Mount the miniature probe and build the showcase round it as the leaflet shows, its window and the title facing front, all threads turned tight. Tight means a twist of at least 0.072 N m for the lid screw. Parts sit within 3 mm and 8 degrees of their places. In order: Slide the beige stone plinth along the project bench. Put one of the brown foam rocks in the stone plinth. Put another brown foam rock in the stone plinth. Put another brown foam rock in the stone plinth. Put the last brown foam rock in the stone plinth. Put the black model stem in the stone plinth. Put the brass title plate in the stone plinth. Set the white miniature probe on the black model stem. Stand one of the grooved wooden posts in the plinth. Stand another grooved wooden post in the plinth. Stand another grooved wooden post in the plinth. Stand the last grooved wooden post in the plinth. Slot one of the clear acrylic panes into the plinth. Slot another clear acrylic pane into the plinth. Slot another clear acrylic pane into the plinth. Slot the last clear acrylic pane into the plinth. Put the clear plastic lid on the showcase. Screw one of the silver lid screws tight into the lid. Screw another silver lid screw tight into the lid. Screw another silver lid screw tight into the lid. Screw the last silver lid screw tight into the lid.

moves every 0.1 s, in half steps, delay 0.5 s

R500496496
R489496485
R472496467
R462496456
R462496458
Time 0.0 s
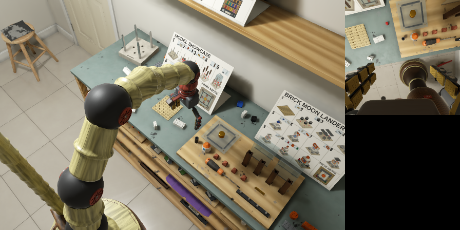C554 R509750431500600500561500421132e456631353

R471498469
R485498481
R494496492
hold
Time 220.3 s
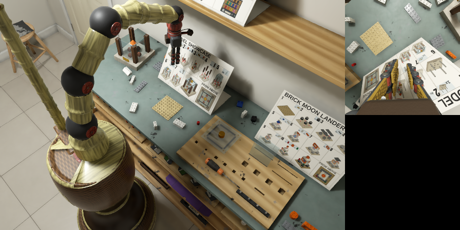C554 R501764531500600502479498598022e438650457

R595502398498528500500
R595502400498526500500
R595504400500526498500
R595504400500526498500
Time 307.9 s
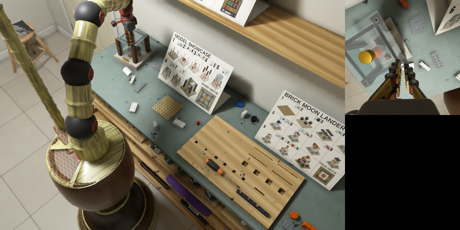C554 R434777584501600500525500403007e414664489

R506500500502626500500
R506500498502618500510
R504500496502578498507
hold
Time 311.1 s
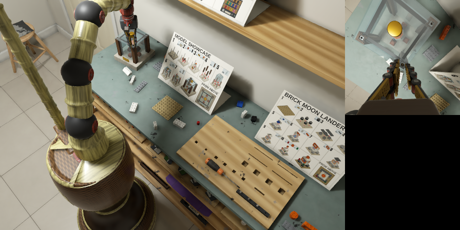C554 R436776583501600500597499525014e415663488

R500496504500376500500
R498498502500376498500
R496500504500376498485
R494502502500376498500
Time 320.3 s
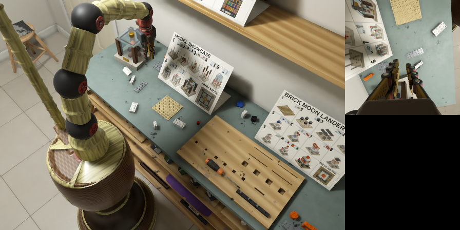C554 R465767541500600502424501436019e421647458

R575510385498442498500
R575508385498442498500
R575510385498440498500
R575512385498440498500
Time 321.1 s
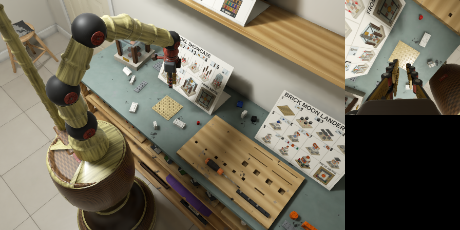C554 R496771494499600502496502400019e428643438

R577512385498440498500
R577514385498440498500
R577514387498440496500
R575514387498440496500
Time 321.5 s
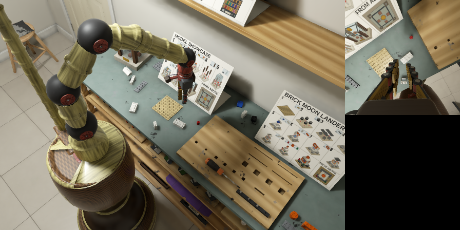C554 R511774470498600502539502408019e434644432

R575514387498440498500
R575516387498440498500
R575516387498442498500
R575516387498442496500
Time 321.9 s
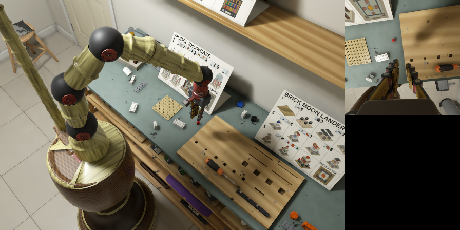C554 R527778446498600502575502433019e444648426

R575516387498444496500
R573518387498444496500
R573518387498446498500
R575518387498446498500
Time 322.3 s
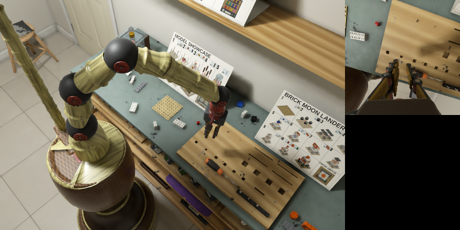C554 R542782423498600501596502471019e456653418

R575520389498448498500
R575522389498450496500
R573524389498452496500
R573526389498454496500
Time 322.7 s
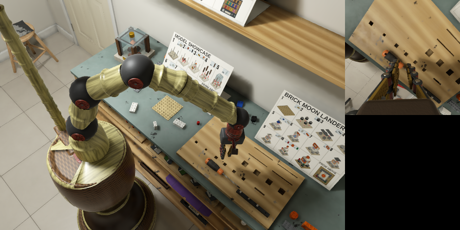C554 R558786399498600501599501511019e469662408

R571532393498458498500
R565540401498462498500
R547546428498468496500
R530546457498476496500
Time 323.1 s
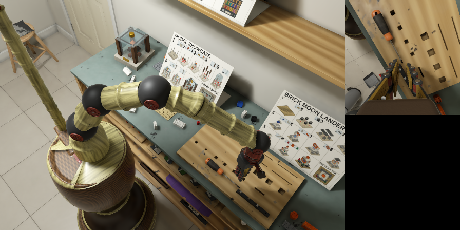C554 R573791376498600501589501546019e482675397

R513534483
R502520496498496498500
hold
hold
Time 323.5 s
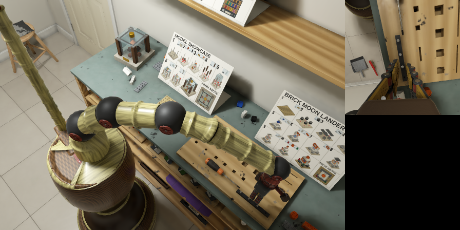C554 R586799356498600501573501569019e493693386

R500496500
hold
R498500502
R498512504
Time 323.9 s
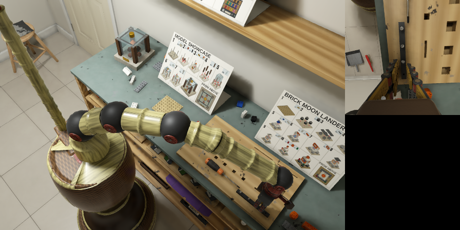C554 R588805354499600500569501573019e495697385

R498524506500500498481
R498522504
R498508502
hold
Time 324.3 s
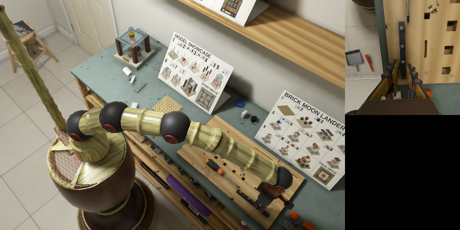C554 R588805354499600500569501573019e495698385

hold
R496496500
hold
hold
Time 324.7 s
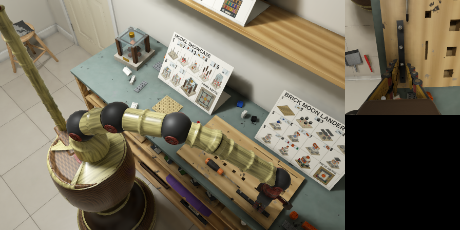C554 R588810354500600500569500573015e495700385

hold
hold
R496496502
R494496504
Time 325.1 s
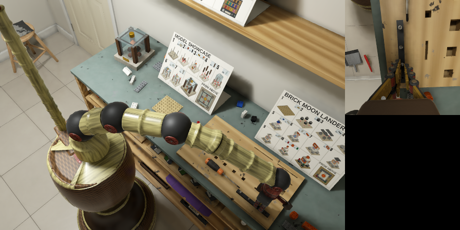C554 R588810354500600500569500573008e495700385

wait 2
R494488502
R494480502
R494474502
R492470506
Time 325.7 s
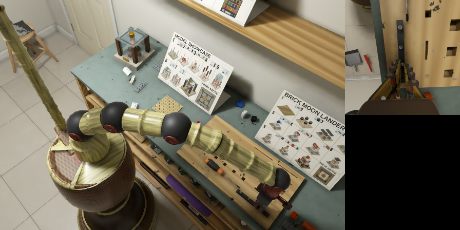C554 R588810354500600500569500573007e495699385

R481456521500494500500
R466438544500488500500
R442432577500484500500
R423440603500480502500
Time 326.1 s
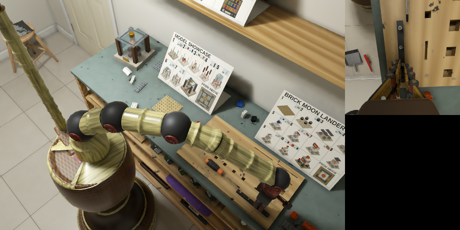C554 R588808354500600500569500573007e494697385

R414454616500478502500
R414462618500476502500
R412468618502476502500
R412468618502474502500
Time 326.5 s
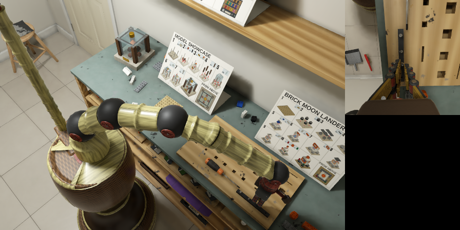C554 R584799361501600500565500576007e488684391

R412470620502474502500
R410472620502472502500
R410474620502472502500
R410474620502472502500
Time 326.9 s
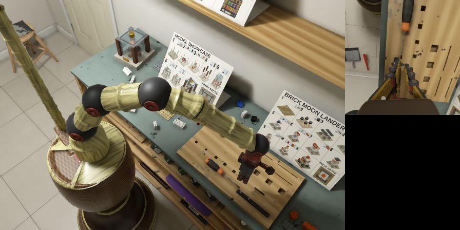C554 R567790385501600499552500586007e473666404

R412474622500470502500
R412476622500470504500
R412476620502470504500
R412476620502468502500
